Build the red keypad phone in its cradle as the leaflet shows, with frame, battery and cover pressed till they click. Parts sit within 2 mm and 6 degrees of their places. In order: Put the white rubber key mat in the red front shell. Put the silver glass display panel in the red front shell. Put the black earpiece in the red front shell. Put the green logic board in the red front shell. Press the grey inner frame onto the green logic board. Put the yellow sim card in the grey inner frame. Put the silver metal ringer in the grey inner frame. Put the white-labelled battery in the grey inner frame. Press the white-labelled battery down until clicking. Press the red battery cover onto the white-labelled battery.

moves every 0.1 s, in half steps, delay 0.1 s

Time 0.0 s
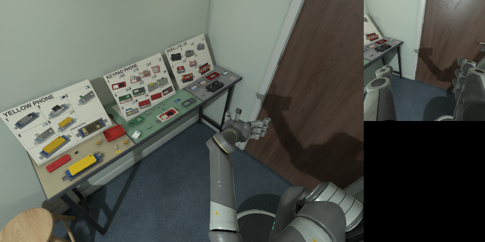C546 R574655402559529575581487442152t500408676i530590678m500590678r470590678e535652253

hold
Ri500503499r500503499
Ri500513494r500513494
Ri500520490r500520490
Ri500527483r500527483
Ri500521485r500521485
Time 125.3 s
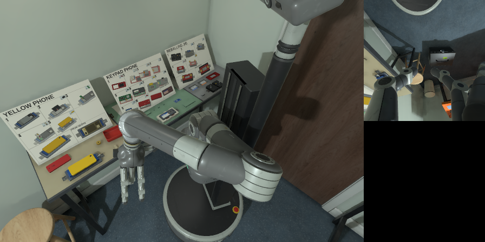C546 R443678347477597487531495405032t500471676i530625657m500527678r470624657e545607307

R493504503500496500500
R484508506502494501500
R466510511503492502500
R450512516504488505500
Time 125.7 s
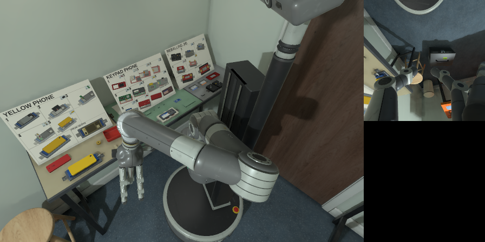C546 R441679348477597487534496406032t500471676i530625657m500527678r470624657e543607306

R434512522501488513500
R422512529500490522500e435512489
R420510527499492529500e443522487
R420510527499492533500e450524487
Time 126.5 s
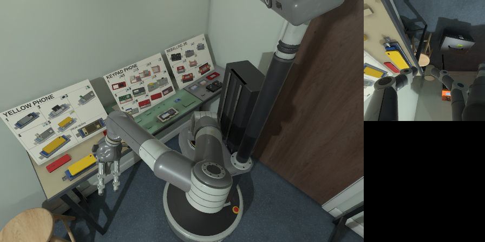C546 R406684359450585486546512412032t500471676i530625657m500527678r470624657e515613302

R406510530509494511500e418528506
R406510530510494510500e416528512
R406510530511494505500e417526518
R406510530510494500500e412526525
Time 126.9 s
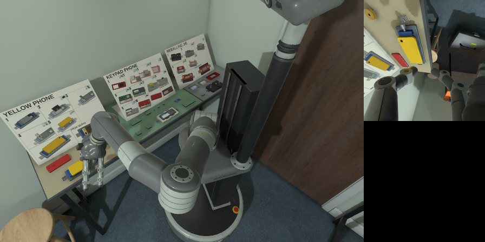C546 R385686366445583490549522416032t500471676i530625657m500527678r470624657e496618304

R403512531509494494500e407522536
R403512531511492488500e405516546
R405512529511492481500e401514558
R409514527508492474500e401510570
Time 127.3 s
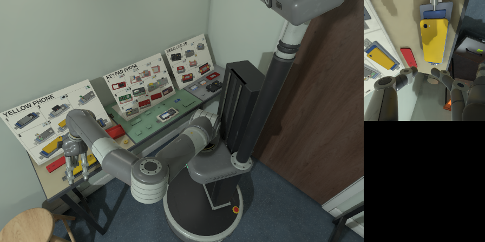C546 R364689373452588494556525421032t500471676i530625657m500527678r470624657e475623312

R420514525508492471500e405508578
R434514522506492470500e417506581
R447514517505492472500e425506584
R455512513502492472500e431506589
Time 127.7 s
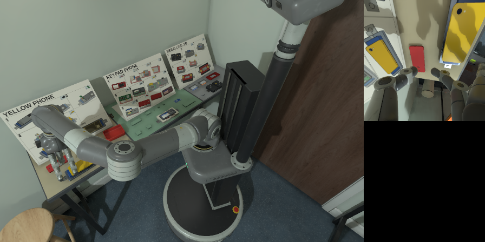C546 R348693378474596497565515425032t500471676i530625657m500527678r470624657e454625329

R462514510502492472500
R467516509501492474500
R474518506500494478500
R484518506500494483500
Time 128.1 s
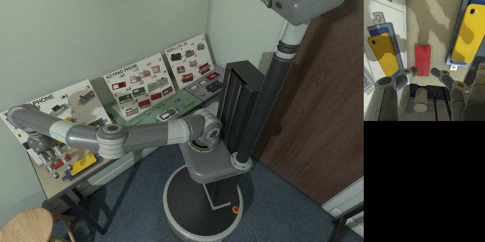C546 R340696380495600498571502430032t500471676i530625657m500527678r470624657e439627350

R492520502500496490500
R494520501498498496500
R498514499498498499500
hold
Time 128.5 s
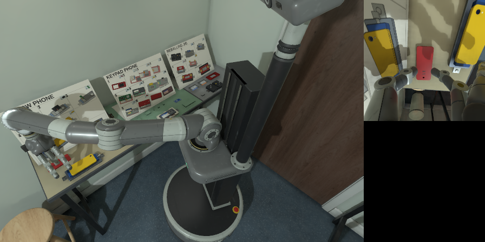C546 R339701381503600498573496431032t500471676i530625657m500527678r470624657e433632362

hold
hold
hold
R504510498
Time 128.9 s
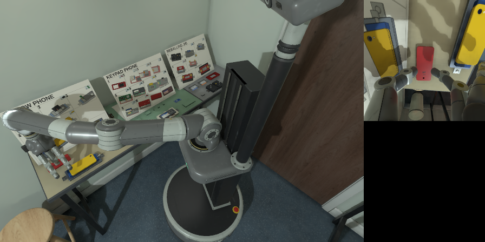C546 R339701381503600498573496432032t500471676i530625657m500527678r470624657e433632362

R508520496
R507520497
R502516497
R501512498
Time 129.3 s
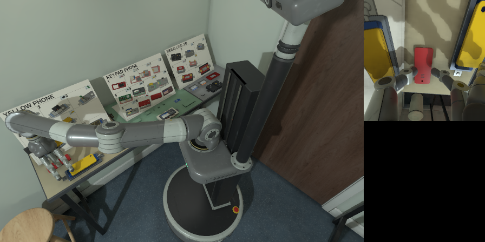C546 R340704380503600498573496432032t500471676i530625657m500527678r470624657e434633359

R500510500
hold
hold
Rt500504500m500495500
Rt500505500m500494500
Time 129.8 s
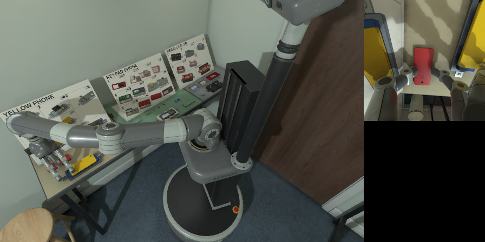C546 R340706380502600498573497432031t500472676i530625657m500526678r470624657e434634359

hold
Rt500505500m500499499
Rt500505500m500499499
Rt500505500
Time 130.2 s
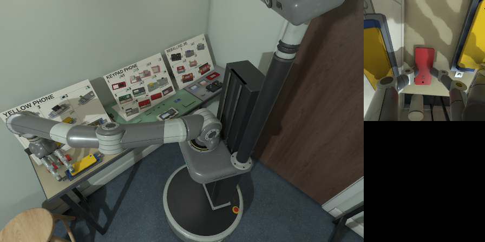C546 R340705380502600498573497432025t500476676i530625657m500524679r470624657e434634359

Rt500505500
Rt500501500i500499501m500495499
Rt500504498i500495504m500490497r500497503
Ri500493506r500493506
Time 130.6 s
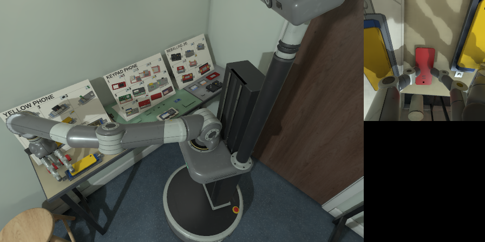C546 R340705380502600498573497432024t500478676i530625657m500525679r470624658e434634359

Ri500493506r500491508
Ri500492506r500492506
Ri500492506r500494505
hold
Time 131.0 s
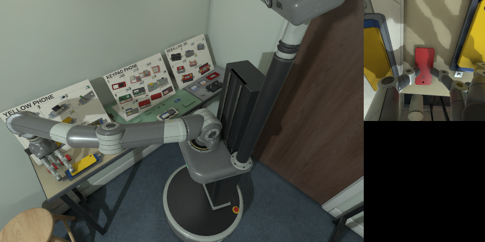C546 R340706380503600498573496432024t500477676i530619662m500524678r470613667e434634359

Ri500492506r500499500
R500502500
R500490500499504502500r500498501
R502476501501508503500i500492506r500494503
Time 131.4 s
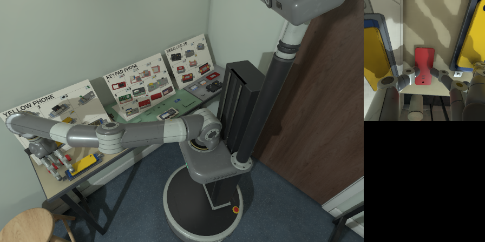C546 R340705380503600497573496431024t500477676i530617664m500524678r470610668e434634359

R509466501502518508500i500492505r500493504
R517464504501530513500i500494504r500494503
R524466507499536516500i500495503r500495503
R531470514497540522500i500495503r500496502e547474421
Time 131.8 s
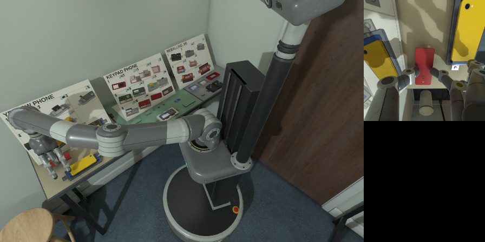C546 R342698381495600497559500420024t500477676i530607670m500524678r470603672e438628353

R541474518496540524500
R547476520496540524500
R553482529494540523500
R558484533491538523500
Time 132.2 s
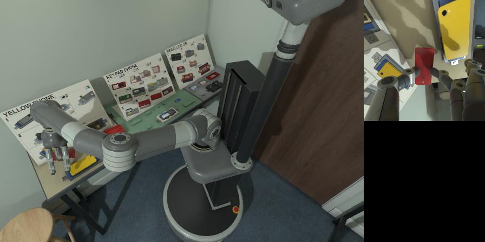C546 R351693385476597497531505405024t500477676i530603673m500524678r470600674e449622336

R564484537490540522500e551486450
R569486541491540520500
R572490543489540519500
R577490546487540518500
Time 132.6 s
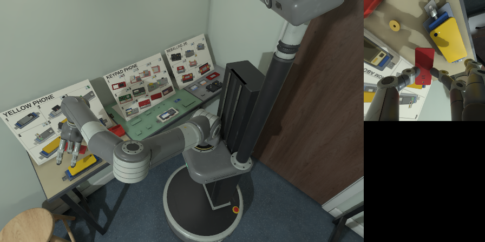C546 R365689393458591499500499400024t500477676i530603673m500524678r470600674e461618325

R583490552487542515500e538482477
R588492556485542514500e533484481
R593494559485542511500e528480488
R598494563485542507500e523478494
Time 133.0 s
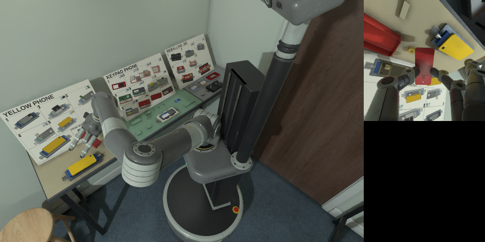C546 R384687406447585505469486406024t500477676i530603673m500524678r470600674e470613319

R599494564485544504500e518474503
R599496564486544503500e512474508
R600498567487544498500e503476514
R595498566486544493500e491480520
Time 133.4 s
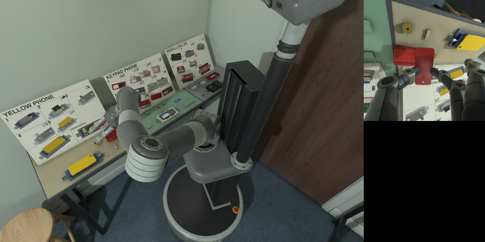C546 R406686420447584513441474424024t500477676i530603673m500524678r470600674e475607320

R586498562484540484500e478482528
R578498559483538479500e468482539
R577498558483538476500e462484544
R577498558483538476500e456486550
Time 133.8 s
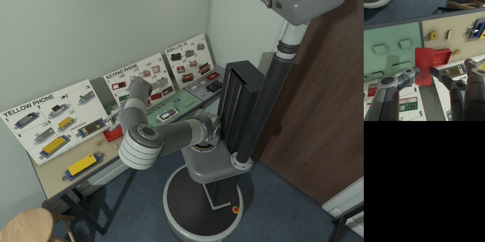C546 R426685434461590516418473449024t500477676i530603673m500524678r470600674e471602326

R576500560484540477500
R576502560485542480500
R574502558485542483500
R572504557486542485500e451496571
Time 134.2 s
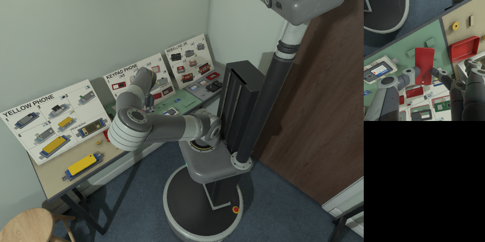C546 R443686446479597513404482480024t500477676i530603673m500524678r470600674e461599339

R571506556487544486500
R567506554488546489500
R564508552490546490500
R559512548491546492500
